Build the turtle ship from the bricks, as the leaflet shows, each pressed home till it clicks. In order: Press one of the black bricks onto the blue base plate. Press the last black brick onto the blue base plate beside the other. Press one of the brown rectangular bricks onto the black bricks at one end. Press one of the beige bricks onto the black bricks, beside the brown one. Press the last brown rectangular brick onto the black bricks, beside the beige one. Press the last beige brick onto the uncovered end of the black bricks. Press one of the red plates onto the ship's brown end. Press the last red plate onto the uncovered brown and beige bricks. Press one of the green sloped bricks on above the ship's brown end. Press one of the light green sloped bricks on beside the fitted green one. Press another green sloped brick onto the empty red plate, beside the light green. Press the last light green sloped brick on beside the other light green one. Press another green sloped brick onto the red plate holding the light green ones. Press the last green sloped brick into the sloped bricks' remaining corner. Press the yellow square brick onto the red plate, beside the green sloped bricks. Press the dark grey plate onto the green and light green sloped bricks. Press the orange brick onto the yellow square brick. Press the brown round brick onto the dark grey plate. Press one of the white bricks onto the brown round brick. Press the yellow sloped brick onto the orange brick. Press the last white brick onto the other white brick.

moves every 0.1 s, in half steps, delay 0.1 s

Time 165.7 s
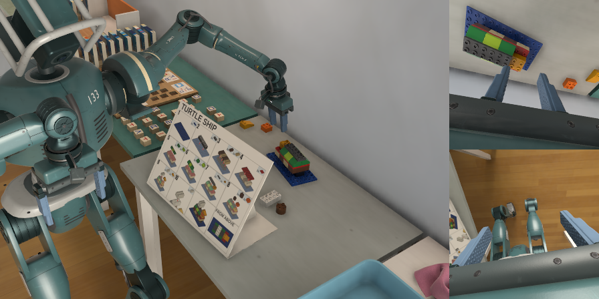C535 R425671446500600500428500431110e363628406 L547723611513599509444500583045e473642627

L488536614e479508510
L489544621e491520508
L489550618
L489556615
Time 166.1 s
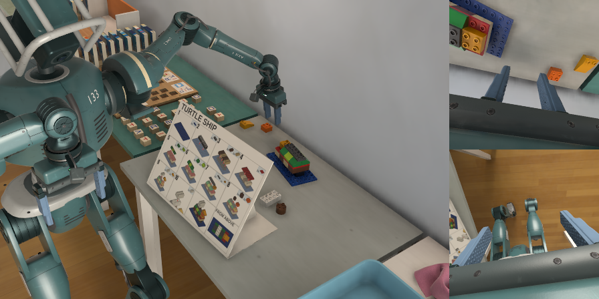C535 R425671446500600500428500431110e363628406 L544731635513599508444500583045e469645629

L490558604
L492558589
L493552559
L496544532
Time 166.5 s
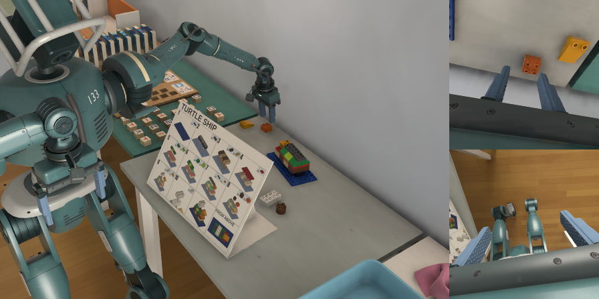C535 R425671446500600500428500431110e363628406 L542744656513599508444501583045e472653629

L499530511
L500516503
L500506500
L500502500
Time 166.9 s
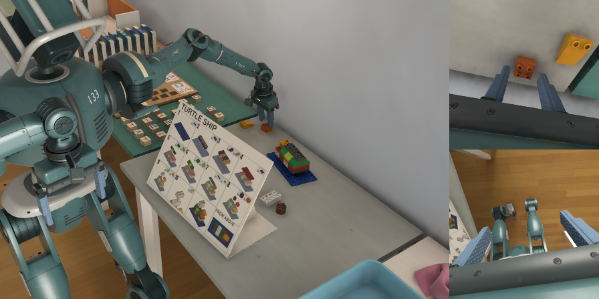C535 R425671446500600500427500431110e363628406 L542749659513599509444500583045e475658627

hold
hold
L500510500
L503520500
L504522499
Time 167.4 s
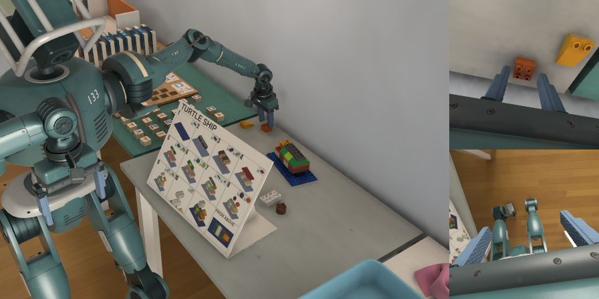C535 R425671446500600500428500431110e363628406 L542751659513599509444500583045e475658627

L501518502
L500512500
L500510500
hold
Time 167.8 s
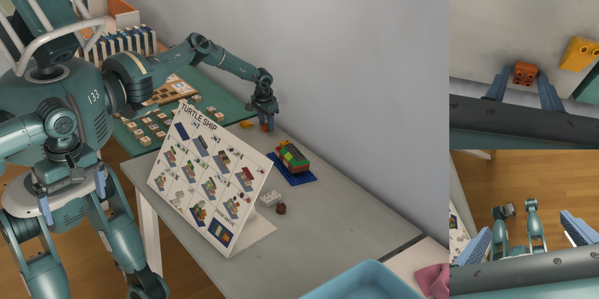C535 R425671446500600500428500431110e363628406 L542755659513599509444500583045e477661626

hold
hold
L499500498500500500473
hold
L500500500
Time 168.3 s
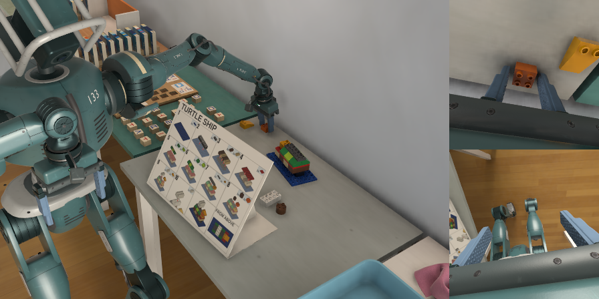C535 R425671446500600500428500431110e363628406 L542755659513599509444500583038e477661626

hold
hold
hold
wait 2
L502488496500498500500
